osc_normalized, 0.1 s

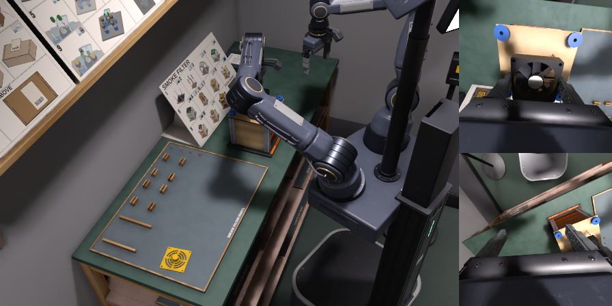R 362 -106 328, 0 0 -100, 0 100 0, 110. L 507 65 219, 0 0 -100, -34 94 0, 81. Base. Camera -480 1140 1345, 53 -49 -70, -72 -69 -7

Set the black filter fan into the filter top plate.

[0.000, 0.000, 0.000, 0.000, 0.000, 0.000, -1.00, 0.001, -0.004, -0.012, 0.000, 0.000, 0.000, -0.30, 0.000, 0.000, 0.000]
